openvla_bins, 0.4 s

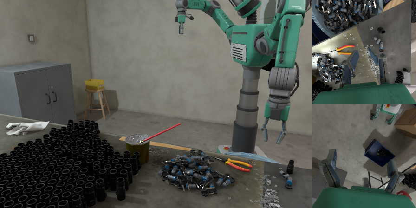R 193 -534 1774, 1 96 29, -2 29 -96, 116. L 415 125 824, 1 95 30, 85 16 -51, 30. Base. Camera 1248, 0 -96 -29

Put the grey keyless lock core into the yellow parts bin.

128 128 128 128 128 128 255 152 167 86 128 130 128 65 128 128 128
